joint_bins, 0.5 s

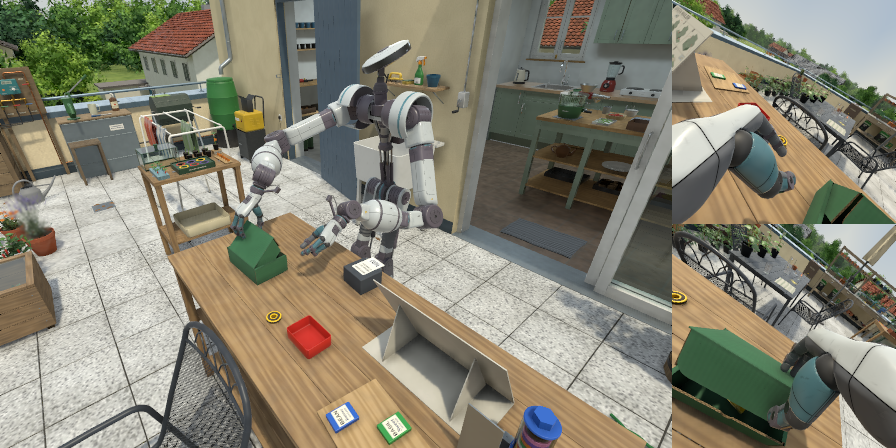R joints 76 23 -78 79 41 -69 58, 832 -10 153, -2 -1 -100, 100 2 -2, 65, tips 22 15 153, 30 100 155, 6 101 154. L joints 17 26 -11 108 -1 -53 101, 751 279 158, 71 -48 -52, -56 -83 -1, 16, tips 22 -33 153, 23 -84 155, 9 -55 93. Torso joints 569. Base. Camera 1426 1260 934, -57 -66 -49, -75 66 -2

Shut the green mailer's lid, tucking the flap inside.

122 133 127 139 105 137 143 91 128 132 127 128 125 127 128 124 128 128 128 128 128 128 128 128 34 128 128 128 128 128 128 128 128 128 128 128 128 128
